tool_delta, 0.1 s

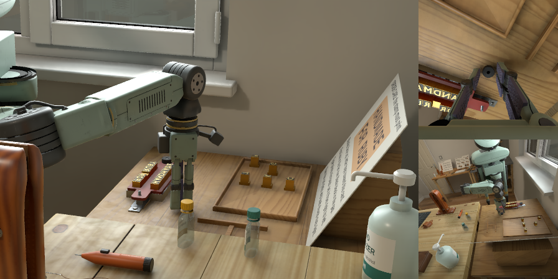R -39 562 1339, 0 100 0, 18 0 -98, 34. Base. Camera 585, 1 31 95, 100 -4 0

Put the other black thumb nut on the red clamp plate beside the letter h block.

R500500502 B500500500
